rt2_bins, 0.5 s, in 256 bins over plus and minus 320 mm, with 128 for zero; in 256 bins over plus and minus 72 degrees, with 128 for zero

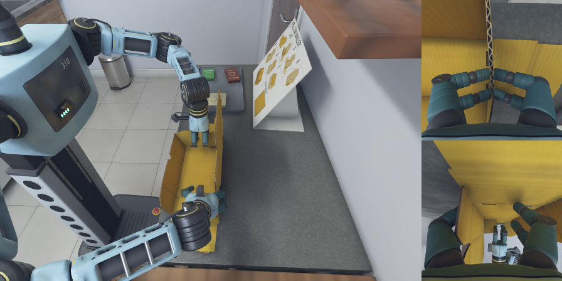R 491 -125 892, 1 73 -68, -100 -4 -6, 71, tips 19 -44 131, 19 43 131, -19 44 131, -19 -45 131. L 446 97 883, 1 0 -100, -6 100 -1, 0, tips 19 6 108, 19 -7 108, -19 -5 107, -19 8 107. Base. Camera 564 -476 1494, -10 69 -72, 99 11 -4

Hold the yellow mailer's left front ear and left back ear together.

0 128 128 128 128 128 128 98 128 128 128 128 128 128 128 128 128 128 128 128 130 127 121 128 128 128 255 128 128 128 128 128 128 128 128 128 128 128 128 128 128 128
